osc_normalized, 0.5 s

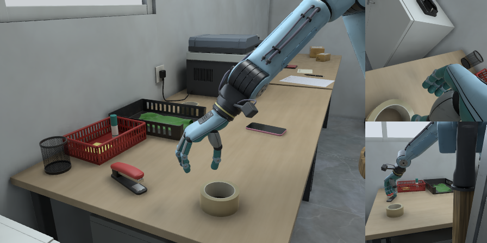R 710 369 112, 2 0 -100, 82 57 1, 51, tips 15 13 125, 21 80 126, 4 78 125, -12 78 122, -27 80 109. Camera 422 1000 483, 44 -83 -35, -89 -46 -2

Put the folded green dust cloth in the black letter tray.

[-0.014, 0.018, -0.133, 0.000, 0.000, 0.000, 0.04, 0.000, 0.006, 0.000, 0.000, -0.003, 0.000, 0.000, 0.000, 0.000, 0.000, 0.000, 0.000, 0.000, 0.000, 0.000]
